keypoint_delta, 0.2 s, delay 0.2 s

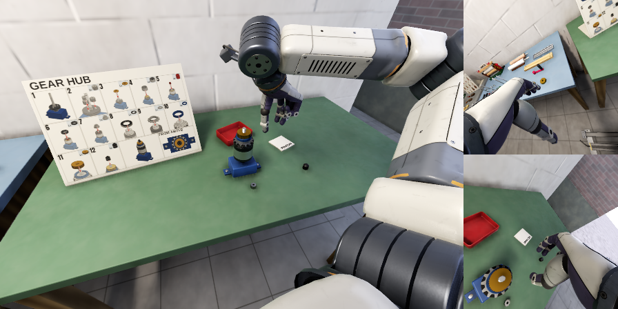R 111 268 440, 0 100 0, 72 0 69, 47, tips 15 16 124, 24 78 126, 6 78 125, -10 40 66, -21 39 60. L -596 201 -110, 0 100 0, 58 0 -81, 96, tips 15 12 123, 21 -106 124, 4 -106 125, -13 -107 122, -28 -104 102. Base. Head -36 41. Camera 1292, 0 65 76, 100 0 0

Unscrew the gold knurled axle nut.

R437468498486500537513500463t500499500i500500500m500500500r500500499l500500500 L498501499500500501500500501 B500500500
